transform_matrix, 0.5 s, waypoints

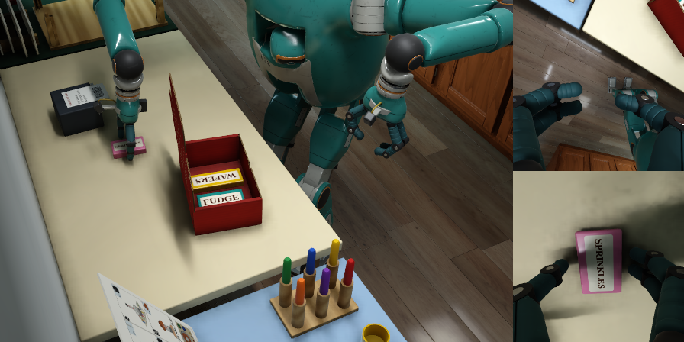R 565 -173 23, 12 -7 -99, -57 -82 -1, 76, tips 0 -47 146, 12 46 146, -12 46 146. L 385 419 211, 6 -14 -99, 0 -99 14, 36, tips 0 27 130, 12 -26 131, -12 -26 130. Base. Camera 1317 847 1039, -58 -46 -67, -62 78 1
right matrix: 0.814 -0.568 0.124 0.565 -0.564 -0.823 -0.070 -0.173 0.141 -0.013 -0.990 0.023; gripper: 0.076; thumb: 0.000 -0.047 0.146; index: 0.012 0.046 0.146; middle: -0.012 0.046 0.146
left matrix: 0.998 -0.003 0.059 0.385 0.005 -0.990 -0.140 0.419 0.059 0.140 -0.988 0.211; gripper: 0.036; thumb: 0.000 0.027 0.130; index: 0.012 -0.026 0.131; middle: -0.012 -0.026 0.130
base: 0.000 0.000 0.000

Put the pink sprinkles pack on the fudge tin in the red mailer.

right matrix: 0.813 -0.568 0.125 0.565 -0.564 -0.823 -0.069 -0.173 0.142 -0.014 -0.990 0.020; gripper: 0.066; thumb: 0.000 -0.042 0.146; index: 0.012 0.041 0.146; middle: -0.012 0.041 0.146
left middle: -0.012 -0.026 0.131
